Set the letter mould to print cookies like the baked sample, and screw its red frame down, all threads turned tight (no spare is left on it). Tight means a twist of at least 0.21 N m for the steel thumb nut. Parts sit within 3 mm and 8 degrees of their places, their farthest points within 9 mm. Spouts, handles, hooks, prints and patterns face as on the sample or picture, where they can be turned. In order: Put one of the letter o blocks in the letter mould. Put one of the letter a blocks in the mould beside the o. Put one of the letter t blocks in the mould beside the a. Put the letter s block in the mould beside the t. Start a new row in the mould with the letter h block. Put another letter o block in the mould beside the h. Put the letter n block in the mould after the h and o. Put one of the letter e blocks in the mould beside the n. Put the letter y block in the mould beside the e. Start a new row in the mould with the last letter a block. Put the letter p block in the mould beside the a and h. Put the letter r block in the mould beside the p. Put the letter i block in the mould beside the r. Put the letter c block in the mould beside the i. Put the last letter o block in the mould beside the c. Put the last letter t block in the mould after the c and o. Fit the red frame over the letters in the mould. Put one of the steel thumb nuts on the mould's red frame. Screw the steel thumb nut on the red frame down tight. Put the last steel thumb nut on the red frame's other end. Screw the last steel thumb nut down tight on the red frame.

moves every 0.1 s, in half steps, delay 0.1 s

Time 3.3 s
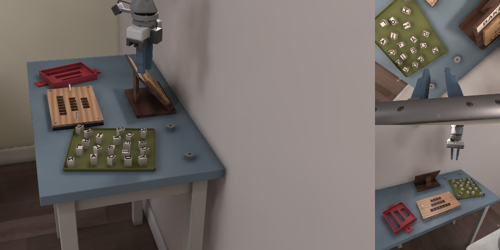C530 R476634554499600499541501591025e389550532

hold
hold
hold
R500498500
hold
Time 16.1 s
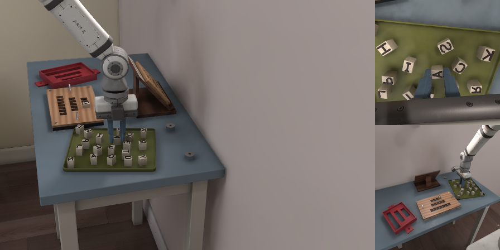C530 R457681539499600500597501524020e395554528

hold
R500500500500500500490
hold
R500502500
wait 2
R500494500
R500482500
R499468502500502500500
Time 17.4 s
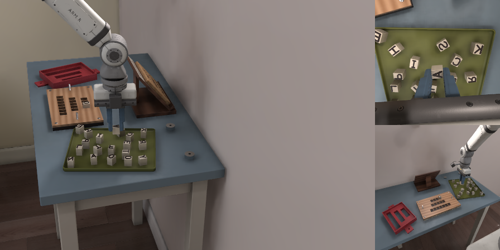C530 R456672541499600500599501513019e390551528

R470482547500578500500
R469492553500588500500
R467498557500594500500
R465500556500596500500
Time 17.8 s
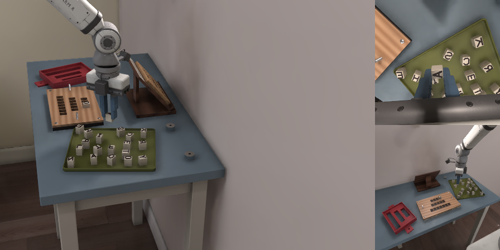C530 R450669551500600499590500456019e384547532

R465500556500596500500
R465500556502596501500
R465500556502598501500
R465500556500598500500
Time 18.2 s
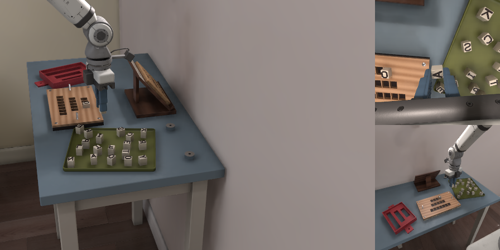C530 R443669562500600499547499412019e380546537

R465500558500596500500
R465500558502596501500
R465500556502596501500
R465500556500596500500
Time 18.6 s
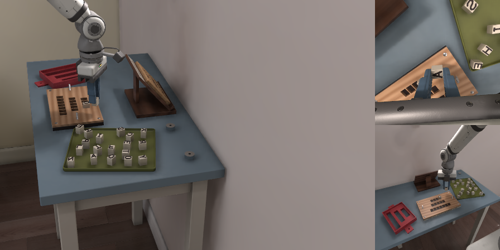C530 R435669576500600499470499405019e377546542

R467500557500596500500
R469502553500590500500
R471506545502580501500
R478514535502562501500
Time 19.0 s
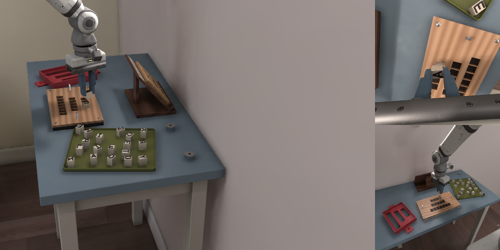C530 R428669587500600499417499445019e374546547

R486522525500542500500
R494526513500522500500
R499526504
R498522499500502500500
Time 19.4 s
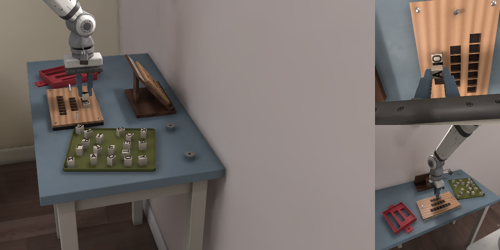C530 R425674591499600499405499469019e375548551

R500516500
hold
hold
hold
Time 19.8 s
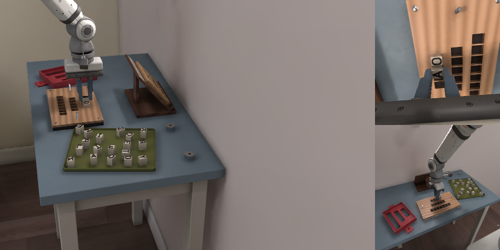C530 R425677591499600499405499469019e377549552

hold
hold
R498502499504500499500
R498506499506500500500
R498508499
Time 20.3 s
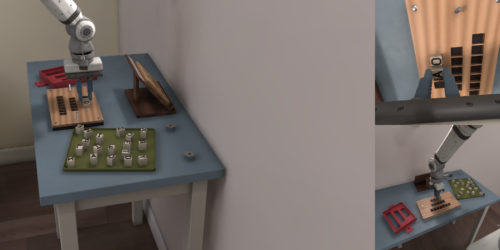C530 R425677591500600500405500469019e377549552

R500510500
R500510500
R500508500
R500504500
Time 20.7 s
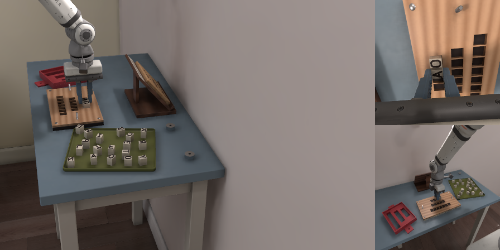C530 R425679591499600502405500469019e378550552

hold
hold
R500500500
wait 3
R500500500500500500510
R500500500500500500507
hold
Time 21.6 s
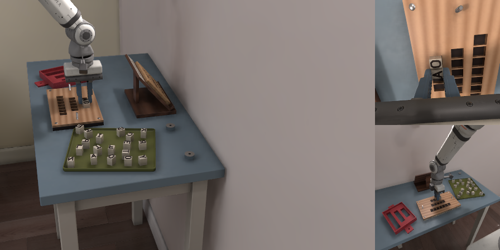C530 R425679591499600502405500469019e378550552

hold
R500496500
R500490500
R500482500
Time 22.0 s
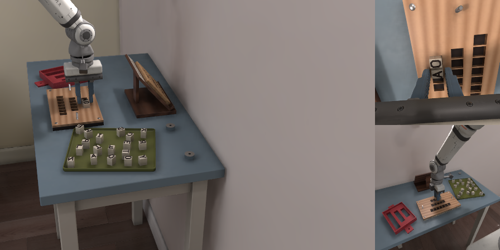C530 R425679591499600502405500469026e378550552

R501474496
R509468486
R522468465500504500500
R533476441500508500500
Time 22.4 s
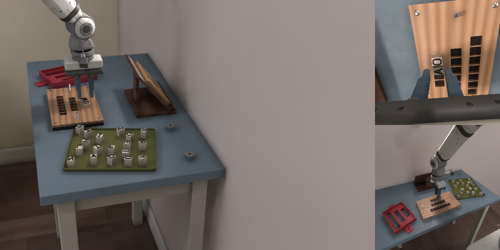C530 R426674590500600502405500469026e375548550

R548488415500510500500
R560494395498512499500
R566498385498512499500
R569500381498514499500
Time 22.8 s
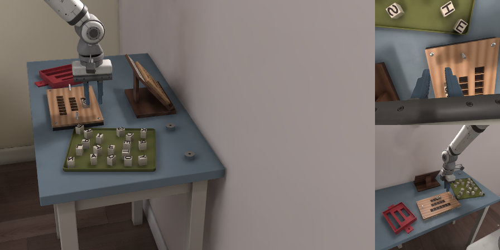C530 R437671570500600502403500477026e378546541

R570500379497514501500
R570502379497514501500
R570502379498514499500
R564504384496514499500
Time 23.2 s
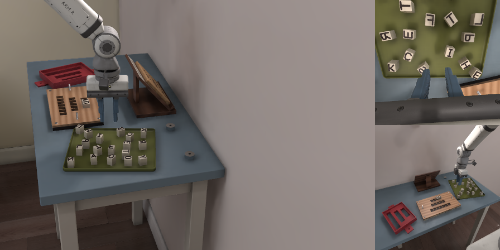C530 R450671548499600501401499486026e385548531

R558508397496512499500
R547514418498508499500
R533520443498506499500
R519520468498504499500
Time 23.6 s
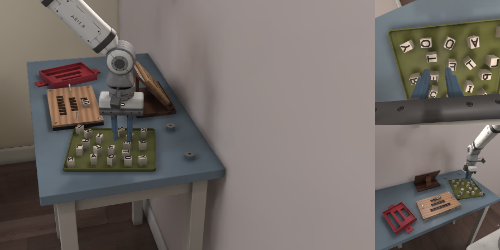C530 R463673525499600500400499495026e393552522

R508516488
R503508497
R500504500
hold
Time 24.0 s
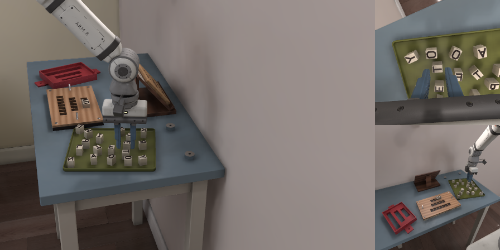C530 R465676522499600500400499496026e396555520

hold
hold
R499508502
R499516502
R500520500
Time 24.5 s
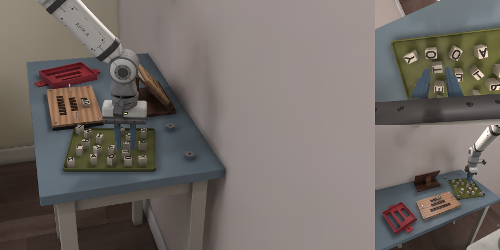C530 R465677523499600500400499496026e397555520

R500520500
R500516500
R500512500
hold
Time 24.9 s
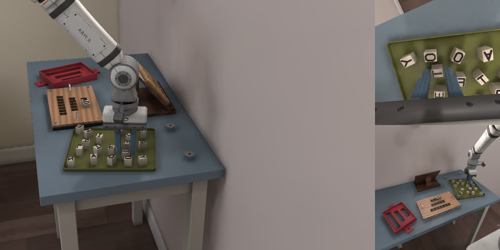C530 R465681523499600500400499496026e399557520

hold
R500500500500500500486
hold
hold
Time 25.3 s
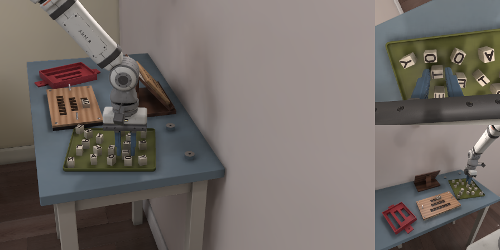C530 R465682523499600500400499496022e399557520

hold
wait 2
R498490499500500500490
R498480499
R497468503
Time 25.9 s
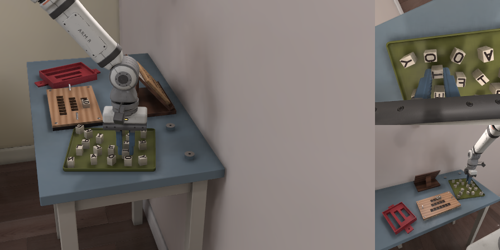C530 R465681523499600500400499496019e399557520

R495460509
R485456529500496500500
R471458552500494500500
R455468582500492500500
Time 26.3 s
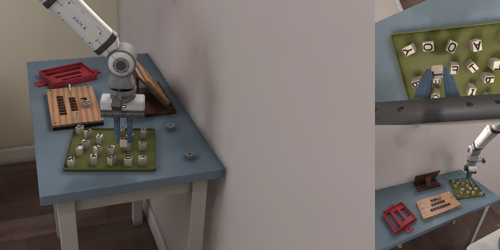C530 R463672527499600500400499494019e394553521

R442482603500490500500
R436492616500488500500
R433498619502486501500
R432500621502486501500
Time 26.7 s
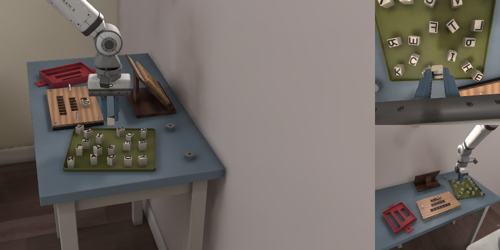C530 R450669549500600499401500487019e385548530

R432500623502488501500
R430500622501488503500
R430500621501486503500
R437504614502486501500
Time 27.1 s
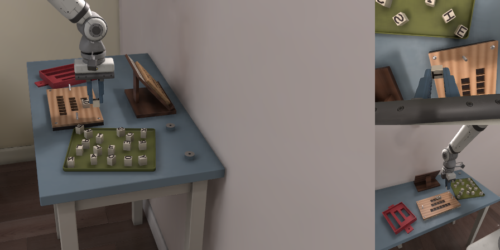C530 R438669571500600499402500479019e378546541

R444508604502490501500
R456516578500492500500
R470522554500494500500
R485526527
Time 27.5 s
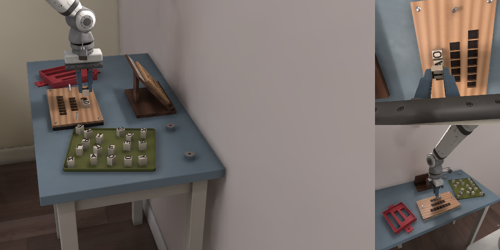C530 R425671594500600499405500470019e374547550

R495528509
R499524502
R500516500
hold
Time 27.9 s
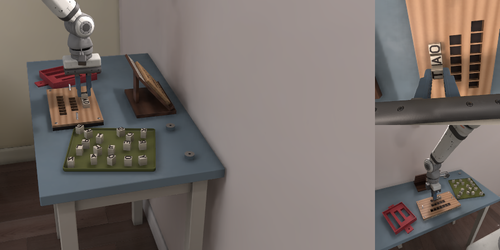C530 R423676596500600499405500469019e375549554

hold
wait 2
R502500501
R502502501
R500506500
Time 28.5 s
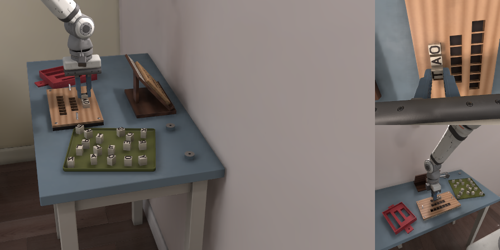C530 R424677596500600499405500469019e376550555

R500510500
R500510500
R500510500
R500508500
